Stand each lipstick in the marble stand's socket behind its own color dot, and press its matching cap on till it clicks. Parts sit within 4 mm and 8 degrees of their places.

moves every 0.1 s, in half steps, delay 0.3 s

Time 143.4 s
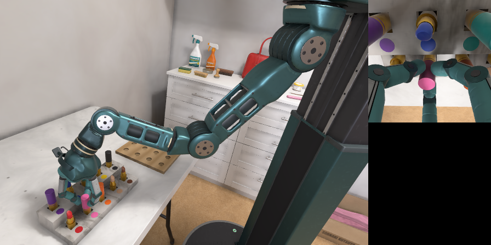C527 R442621350502600494584501554016t500485651i510506650m481511652e520577372

R501480502t500487501i514508502m491505500
R503458508507502503500t500489501
R509442516512504506500t500494501m497502501
R521444541509512506500i503502501m501499500
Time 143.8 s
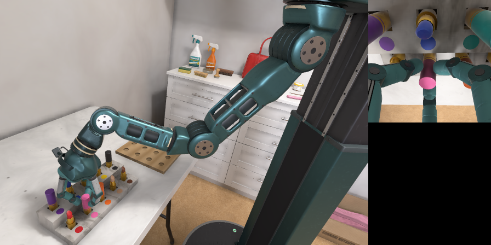C527 R443620350503600494584500554024t500480651i514508650m479512652e520577372

R535460568504520502500
R545480588500526500500
R549496598500528497500
R551506601500528497500
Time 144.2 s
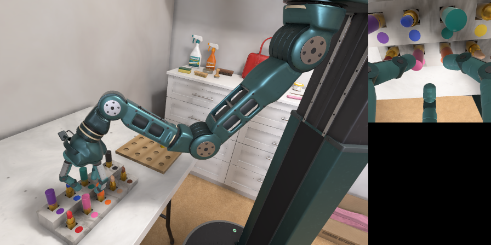C527 R446610356499600500588501548042t500471653i525514652m474515653e521578373

R550510599502528499500
R550512599502530499500
R548510600502530499500
R550510599500528500500
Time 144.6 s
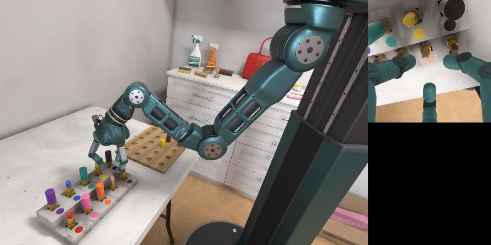C527 R455608374500600500595500532041t500471653i525514652m475515652e530583380

R550512599500528500500
R550512599502528499500
R549510598502528499500
R549510598502528499500
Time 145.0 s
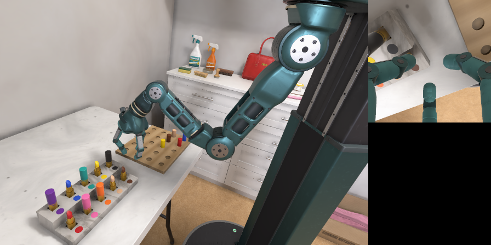C527 R467611398499600499600501508041t500471653i525514652m475515652e539587387

R548510600502528499500
R549512598502528499500
R548514593502528499500
R543518582502524499500
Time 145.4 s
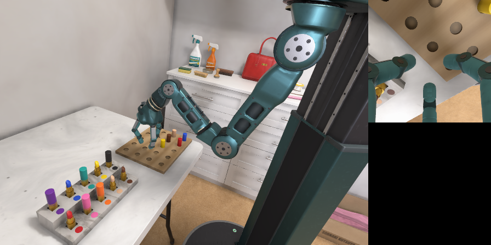C527 R477613417500600500599500489041t500471653i525514652m475515652e546589391

R533522567500520500500
R520526542500512500500
R509522520502506499500
R505514507
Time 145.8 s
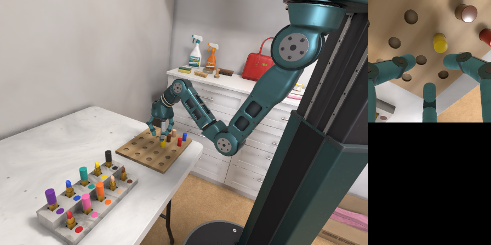C527 R488617439500600500595500468041t500471653i525514652m475515652e550589396

hold
hold
hold
R500516500t500505500i496498500m504498500
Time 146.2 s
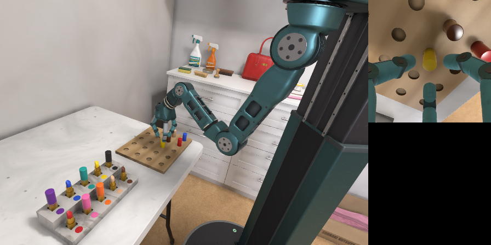C527 R490621443500600500593500464041t500471653i525514652m475515652e551590397

R500532500
R500532500t500505500i496498500m504498500
R500524500t500505500i496498500m504498500
R500514500t500505500i496498500m504498500
Rt500505500i496497500m504498500
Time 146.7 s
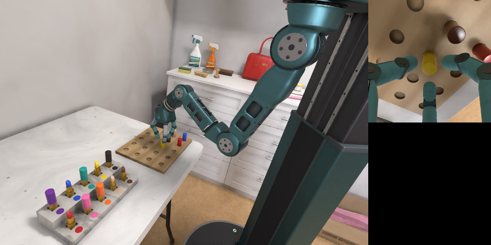C527 R490623443500600500593500464037t500474653i523513652m476514652e552590396

Rt500505500i496497500m504498500
Rt500505500i496497500m504498500
Rt500505500i495497500m504498500
Rt500501500i498499500m501500500
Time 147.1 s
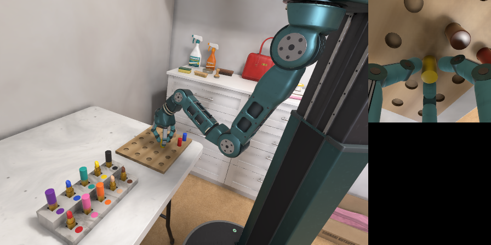C527 R490627443500600500593499464024t500481653i518510653m481511652e553590395

Rt500510495i488493493m512493493
R499498498t500519488i476486483m524486484
R499484498t500526483i469482475m531482476
R495466493501498502500i470483476
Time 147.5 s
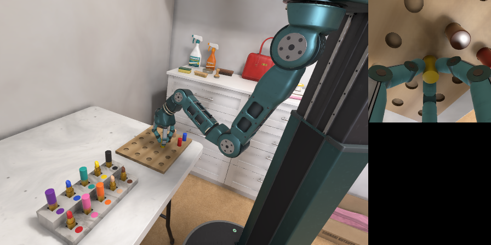C527 R490627443500600500593500464018t500484653i515509653m484509653e553590395

R479454473501490502500t500524485i470483477
R461452452500480500500
R447456435499472498500
R440460425499468498500
